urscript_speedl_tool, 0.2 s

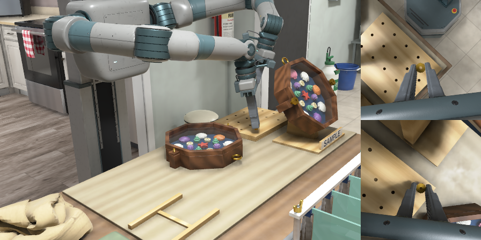R 236 505 1317, 17 98 -5, -24 0 -97, 22. L 260 450 1552, -29 96 -4, -14 0 99, 20. Base. Camera 566, -2 34 94, 100 5 0

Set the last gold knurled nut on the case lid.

speedl(in_tool([-0.034, 0.070, -0.165, 0.01, 0.00, -0.06]), a=5) # right
rq_move(236) # right
speedl(in_tool([0.000, 0.000, 0.000, 0.00, 0.00, 0.00]), a=5) # left
rq_move(235) # left
set_base([0.000, 0.000, 0.00])
